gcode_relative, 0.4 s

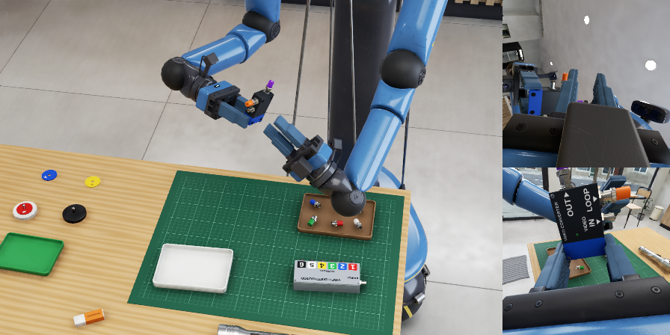R 481 -123 225, 34 93 -10, 90 -30 32, 47. L 557 -41 278, -10 -77 64, -6 64 76, 24. Camera 1842 379 1413, -69 -26 -68, -32 95 -3

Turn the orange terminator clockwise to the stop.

T1 G91 G1 X0.0 Y0.0 Z0.0 A0.0 B0.0 C0.0 S37.3
T2 G91 G1 X3.0 Y6.4 Z0.6
